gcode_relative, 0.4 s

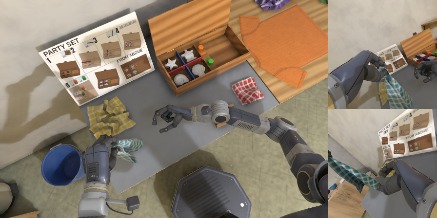R 485 111 171, -20 94 -30, 98 20 0, 25, tips 15 27 124, 23 67 125, 6 67 125, -10 40 66, -21 39 60. L 462 267 334, 43 -39 -81, -85 12 -51, 0, tips 16 -43 122, 24 -54 124, 6 -52 124, -10 -43 56, -22 -42 51. Base. Camera 303 174 946, 29 -14 -95, -47 -88 -1

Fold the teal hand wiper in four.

T1 G91 G1 X-9.5 Y38.4 Z1.6 A0.5 B0.1 C-4.7 S25.1
T2 G91 G1 X14.5 Y29.4 Z-1.9 A0.0 B0.1 C15.2 S0.1
